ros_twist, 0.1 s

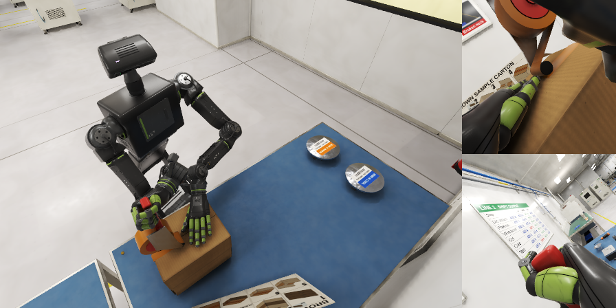R 519 -355 1268, 84 -54 -1, -52 -82 25, 0, tips 53 68 90, 19 33 75, 6 32 76, -8 27 75, -18 27 75. L 476 -195 950, 27 -31 -91, -61 68 -41, 30, tips 56 -104 74, 27 -144 97, 5 -154 102, -17 -145 97, -40 -123 85. Base. Camera 856 -420 1851, -43 51 -75, 79 61 -3

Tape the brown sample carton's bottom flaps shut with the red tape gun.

right_twist: {linear: {x: 0.000, y: 0.000, z: 0.000}, angular: {x: 0.00, y: 0.00, z: 0.00}}
right_gripper: {position: 0.000}
right_thumb: {thumb_x: 0.000, thumb_y: 0.000, thumb_z: 0.000}
right_index: {index_x: 0.000, index_y: 0.000, index_z: 0.000}
right_middle: {middle_x: 0.000, middle_y: 0.000, middle_z: 0.000}
right_ring: {ring_x: 0.000, ring_y: 0.000, ring_z: 0.000}
right_little: {little_x: 0.000, little_y: 0.000, little_z: 0.000}
left_twist: {linear: {x: -0.001, y: -0.004, z: 0.000}, angular: {x: 0.00, y: 0.00, z: 0.00}}
left_gripper: {position: 0.026}
left_thumb: {thumb_x: -0.012, thumb_y: 0.003, thumb_z: -0.001}
left_index: {index_x: 0.002, index_y: 0.012, index_z: 0.022}
left_middle: {middle_x: 0.000, middle_y: 0.000, middle_z: 0.000}
left_ring: {ring_x: 0.000, ring_y: 0.000, ring_z: 0.000}
left_little: {little_x: 0.000, little_y: 0.000, little_z: 0.000}
cmd_vel: {linear: {x: 0.000, y: 0.000}, angular: {z: 0.00}}
